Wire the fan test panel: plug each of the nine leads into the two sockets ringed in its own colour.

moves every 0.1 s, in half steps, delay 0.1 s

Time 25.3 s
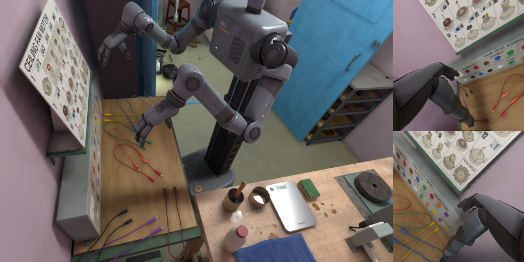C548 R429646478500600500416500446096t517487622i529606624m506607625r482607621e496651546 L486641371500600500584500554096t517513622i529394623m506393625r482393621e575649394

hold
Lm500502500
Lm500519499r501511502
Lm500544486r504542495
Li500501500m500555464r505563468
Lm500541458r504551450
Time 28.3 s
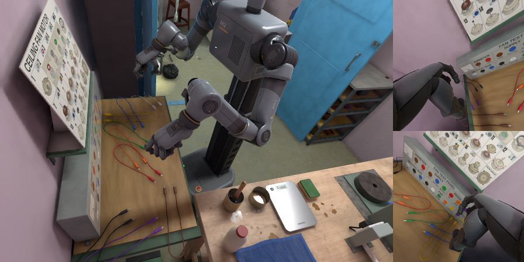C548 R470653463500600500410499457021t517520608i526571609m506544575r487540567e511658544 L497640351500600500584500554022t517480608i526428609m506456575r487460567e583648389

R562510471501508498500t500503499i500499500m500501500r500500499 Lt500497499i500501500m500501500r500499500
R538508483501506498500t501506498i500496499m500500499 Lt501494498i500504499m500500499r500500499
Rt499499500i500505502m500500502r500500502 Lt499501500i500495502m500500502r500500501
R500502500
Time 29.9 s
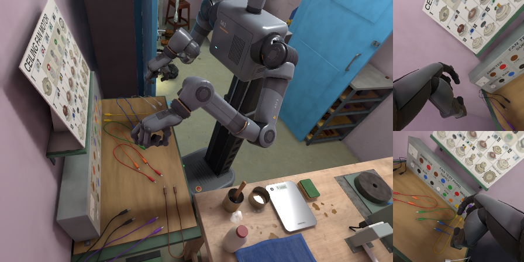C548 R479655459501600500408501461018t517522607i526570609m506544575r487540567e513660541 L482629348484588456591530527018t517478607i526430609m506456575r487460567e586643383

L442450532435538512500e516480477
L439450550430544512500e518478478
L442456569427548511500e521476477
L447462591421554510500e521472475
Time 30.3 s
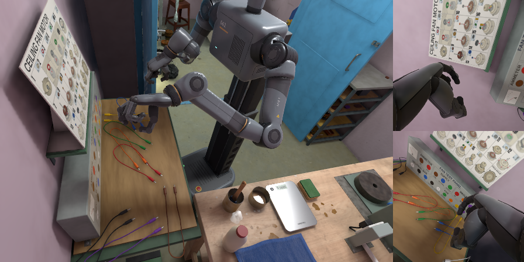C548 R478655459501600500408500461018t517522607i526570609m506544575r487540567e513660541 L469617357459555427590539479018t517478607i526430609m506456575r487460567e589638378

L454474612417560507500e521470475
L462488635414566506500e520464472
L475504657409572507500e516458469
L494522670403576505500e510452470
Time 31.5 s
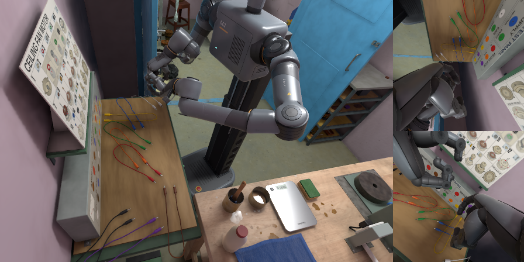C548 R478655459501600500408500461018t517522607i526570609m506544575r487540567e512660541 L474639434421495561492402481018t517478607i526430609m506456575r487460567e585599361

L531542452422548496500e478422496
L529536437429542494500e485428500
L526528426434536491500e489434503
Re493500502 L524516417439532490500e493440504
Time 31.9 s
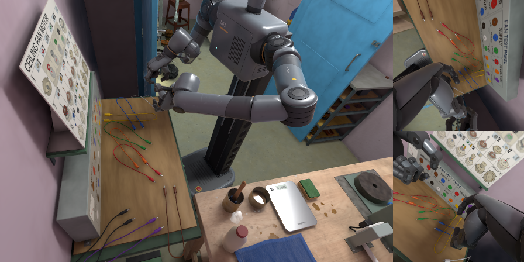C548 R479655459501600500408500461018t517522607i526570609m506544575r487540567e512660541 L481649421445536575491408537018t517478607i526430609m506456575r487460567e583584360

L522506417445526489500e498444506
L519500420453520490500e500450506
L518496426459518489500e500462506
L518492434466514489500e500468506
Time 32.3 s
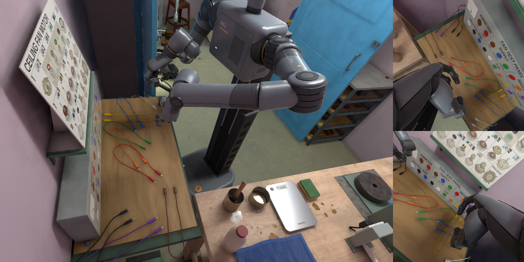C548 R479655459501600500408500461018t517522607i526570609m506544575r487540567e512659541 L487651404461565565493428569018t517478607i526430609m506456575r487460567e583574362

L514490446472510490500e503474505
L509490457477506492500e501480504
L506492470485504494500e499486504
L504496485492502498500
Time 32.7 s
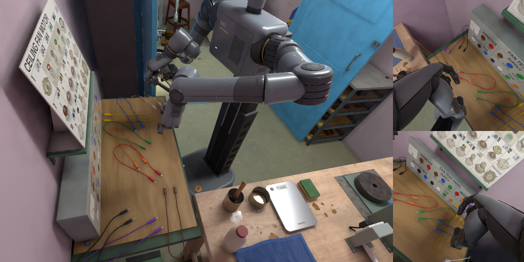C548 R479655459501600500408500461018t517522607i526570609m506544575r487540567e512660541 L490649393469578555493441580018t517478607i526430609m506456575r487460567e584569363

hold
hold
hold
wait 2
B500500504
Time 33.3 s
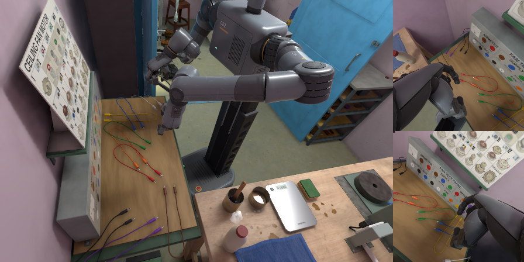C548 R479655459501600500408500461018t517522607i526570609m506544575r487540567e512660541 L490649393469578554493442581018t517478607i526430609m506456575r487460567e584569363

B500500510
B500500519
B499500528
R503500497 L503500497 B499500535
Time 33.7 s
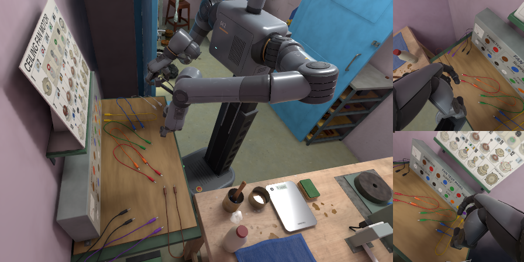C548 R480655455501600500410501457018t517522607i526570609m506544575r487540567e509660538 L495649389466578552489442581018t517478607i526430609m506456575r487460567e590569363

B499500541
B499500547
B499500553
L502500501 B499500559
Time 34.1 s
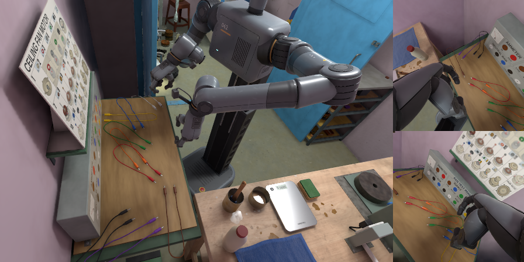C548 R487655441501600500417501444018t517522607i526570609m506544575r487540567e504660527 L511649378459578547478442578018t517478607i526430609m506456575r487460567e608569366

B498500564
B498500569
B498500573
R502498501 L502498501 B498500577
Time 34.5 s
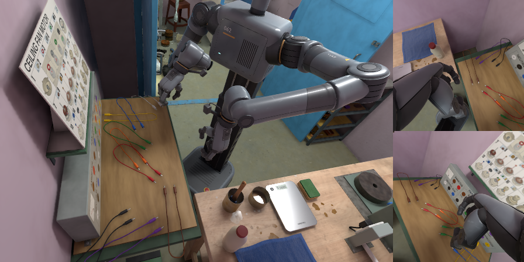C548 R499655424501600500430501429018t517522607i526570609m506544575r487540567e499660512 L536649367451578538463442572018t517478607i526430609m506456575r487460567e634569375

B498500580
B498500582
B498500584
R502500501 L502500501 B498500585
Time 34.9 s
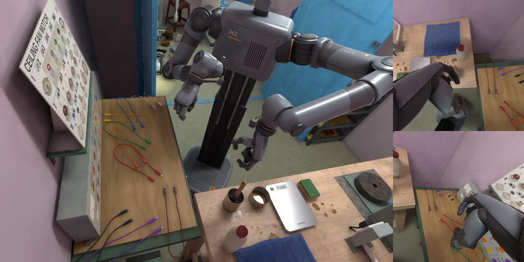C548 R519655407501600500449501414018t517522607i526570609m506544575r487540567e497660492 L568649360443578525446442561018t517478607i526430609m506456575r487460567e661569392

B498500585
B498500584
B498500583
B498500581
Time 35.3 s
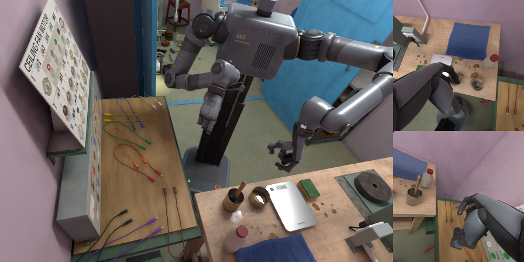C548 R543655395500600500472501404018t517522607i526570609m506544575r487540567e500660472 L602649362438578510433442546018t517478607i526430609m506456575r487460567e684569416

B498500578
B498500575
B499500572
B499500566
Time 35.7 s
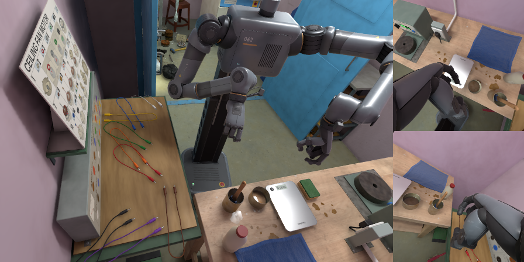C548 R566655389500600500495501400018t517522607i526570609m506544575r487540567e507660454 L631649371438578495424442529018t517478607i526430609m506456575r487460567e699569442

R498500499 L498500499 B498500561
B498500555
L496498501 B499500549
B499500543
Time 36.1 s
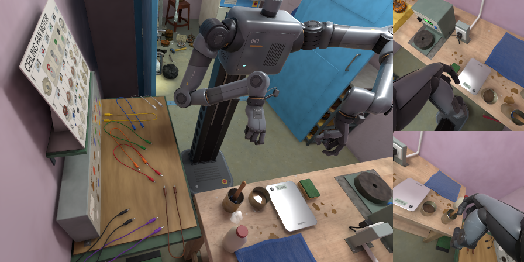C548 R584655389500600501512500401018t517522607i526570609m506544575r487540567e514660443 L651649381440578485420442516018t517478607i526430609m506456575r487460567e705569463

R498500499 B499500536
B499500528
R498500499 L499500498 B500500521
B500500514
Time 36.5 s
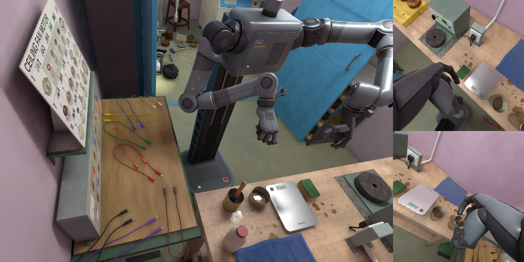C548 R593655390500600501521500402018t517522607i526570609m506544575r487540567e519660437 L661649388441578479419442509018t517478607i526430609m506456575r487460567e708569475

R496500499
L498500499 B503500495
B510500481
B518499466
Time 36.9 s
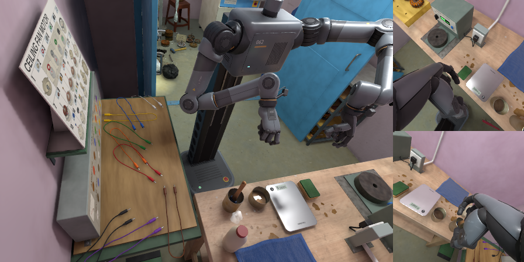C548 R593654389500600500520500402018t517522607i526570609m506544575r487540567e519660436 L660649387441578480419442510018t517478607i526430609m506456575r487460567e708569472

L499504489 B525499451
R499504489 L497504487 B532498441
B537497433
B540497428
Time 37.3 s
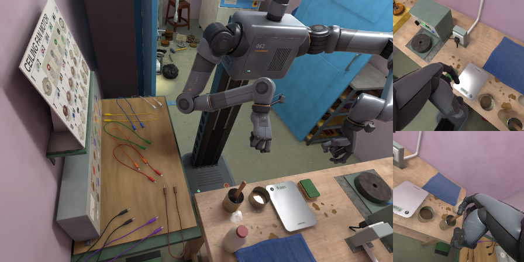C548 R579655375500600500503500400018t517522607i526570609m506544575r487540567e514660435 L645649362438578490422442523018t517478607i526430609m506456575r487460567e706569438

R496500499 L496500499 B541497428
B540497430
B537497433
B533498441
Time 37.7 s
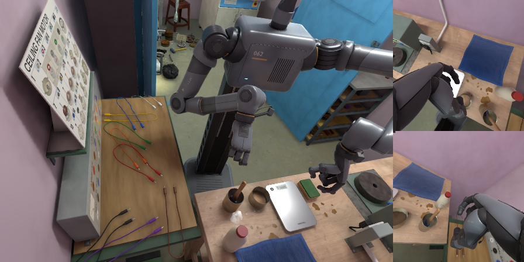C548 R557655361500600501482501402018t517522607i526570609m506544575r487540567e508660435 L619649334438578504429442539018t517478607i526430609m506456575r487460567e696569396

B528498453
B521499465
L504496507 B513499478
B505499491
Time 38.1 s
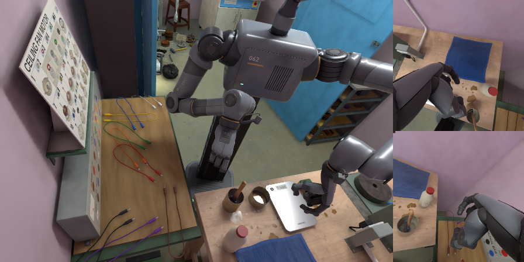C548 R545655355501600501471501404018t517522607i526570609m506544575r487540567e504660434 L603649321439578511434442547018t517478607i526430609m506456575r487460567e687569374

R506496508 L506496508 B500499494
B500499486
B501499473
L495502497 B502499461
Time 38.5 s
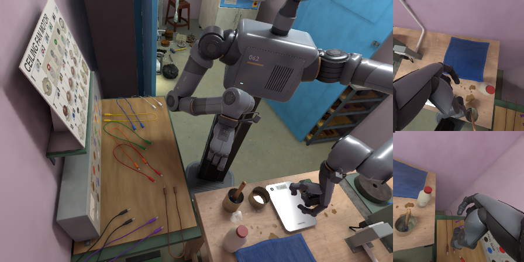C548 R543654358500600500467500406018t517522607i526570609m506544575r487540567e504660437 L600649322439578513436442550018t517478607i526430609m506456575r487460567e684569371

R491504494 B502499453
L492500498 B503499445
B503499439
B503499433
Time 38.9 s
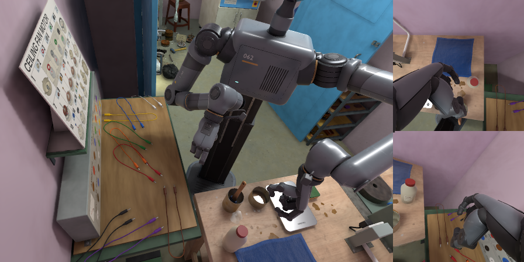C548 R526655364501600500452501412018t517522607i526570609m506544575r487540567e502660449 L577649319442578523444442559018t517478607i526430609m506456575r487460567e669569355

R501498504 B503499429
L498500499 B504499425
L496502499501502498500 B504499422
R496502499500502500500 B504499420
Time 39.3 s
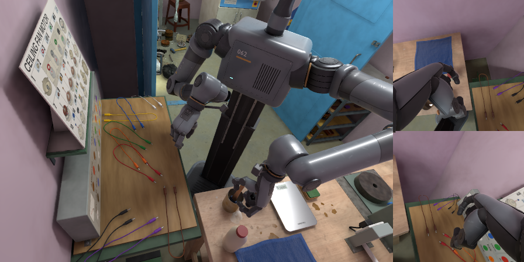C548 R508655379501600500434500425018t517522607i526570609m506544575r487540567e502660467 L547649324449578535459442570018t517478607i526430609m506456575r487460567e644569337

L498500501500500500500 B504499420
L501498502 B504499421
R503498503 B503499424
B503499428
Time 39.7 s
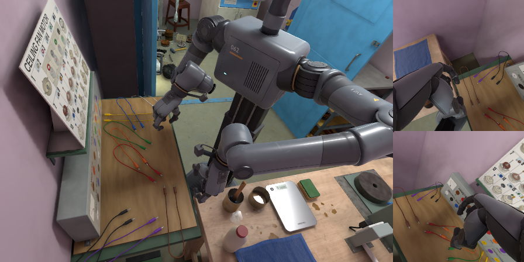C548 R491655398501600500417501444018t517522607i526570609m506544575r487540567e508660485 L516649335459578547477442578018t517478607i526430609m506456575r487460567e614569325

B503499432
B503499439
B502499447
B502499455
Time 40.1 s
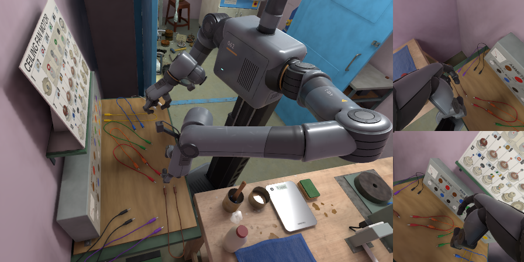C548 R482655415501600500408501460018t517522607i526570609m506544575r487540567e514660497 L494649349469579553492442581018t517478607i526430609m506456575r487460567e589569320

R502498499 B501499463
L504498499 B501499472
B500499482
R501500498500498500500 L503500497
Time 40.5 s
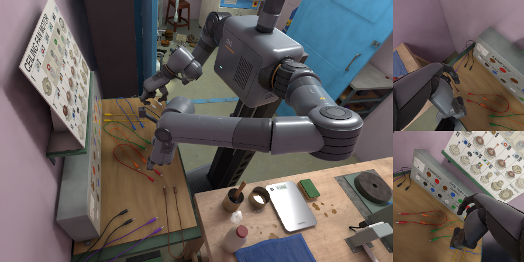C548 R479655424501600500405500469018t517522607i526570609m506544575r487540567e518660503 L486649357473579556499442581018t517478607i526430609m506456575r487460567e577569320

hold
R502500499
hold
hold
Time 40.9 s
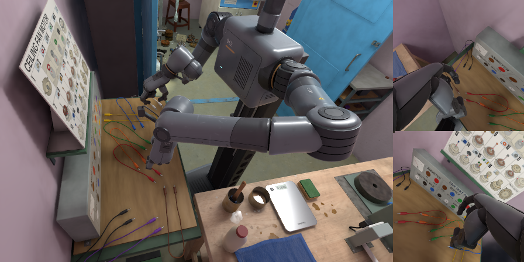C548 R480655424501600500405500468018t517522607i526570609m506544575r487540567e519660503 L486649356473578556499442581018t517478607i526430609m506456575r487460567e577569320

hold
B500500500
R499498496499498504500
R495494486499492510500
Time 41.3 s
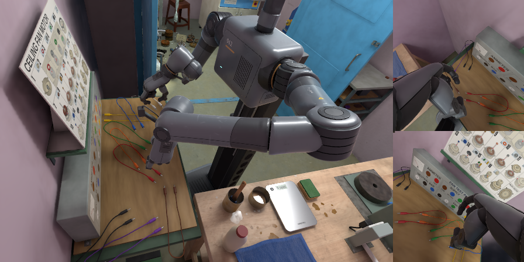C548 R479655424500600499406499467018t517522607i526570609m506544575r487540567e518660503 L486649357473578556499442581018t517478607i526430609m506456575r487460567e577569320

R492488477500486516500
R487482470500480523500
R486478459500474531500e472488505
R488474451502466540500e467486506
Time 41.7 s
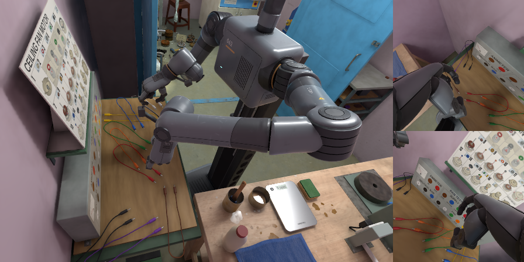C548 R476651417483598498413484454018t517522607i526570609m506544575r487540567e513657504 L486649357473578556499442581018t517478607i526430609m506456575r487460567e577569320

R492468444502460546500e461480508
R499464435505454553500e454474510
R508462430507448560500e451468512
R519464428510444565500
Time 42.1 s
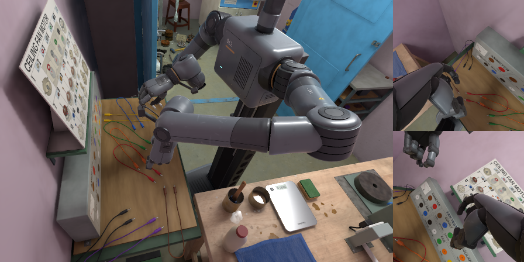C548 R475643403448585490445458428018t517522607i526570609m506544575r487540567e503652505 L486649357473578556499442581018t517478607i526430609m506456575r487460567e577569320

R532468428512438570500
R546478429517432575500
R562492438522428582500
R575512450525426585500
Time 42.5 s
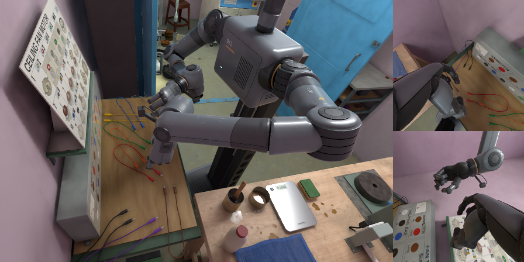C548 R483637387420548465512456411018t517522607i526570609m506544575r487540567e491642508 L486649357473578556499442581018t517478607i526430609m506456575r487460567e577569320

R584534464531422587500e445430520
R587560484535420588500e445420520
R587584509538418589500e453418523
R585604537542414592500e459416520
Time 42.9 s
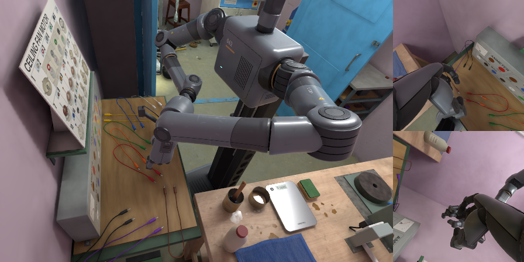C548 R503647382433509427574507433018t517522607i526570609m506544575r487540567e480627512 L486649357473578556499442581018t517478607i526430609m506456575r487460567e577569320

R581612563542408598500
R570604581538400607500
R545580578527400607500
R515554562519406598500e467412483
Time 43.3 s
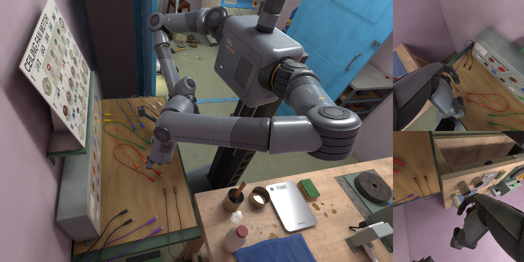C548 R520668397494501400564577497018t517522607i526570609m506544575r487540567e473608514 L486649357473578556499442581018t517478607i526430609m506456575r487460567e577569320

R487538548516414589500e473418470
R466530543517420583500e478422473
R447524544519426575500e485426477
R434518547521432570500e490424477
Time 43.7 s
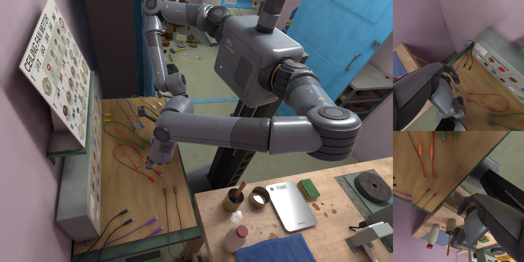C548 R515676407545526414498596528018t517522607i526570609m506544575r487540567e468592509 L486649356473578556499442581018t517478607i526430609m506456575r487460567e577569320

R427510547520436563500e495430480
R422504543522444558500e498436483
R421500541523452552500e502446486
R422492535521460547500e505452491
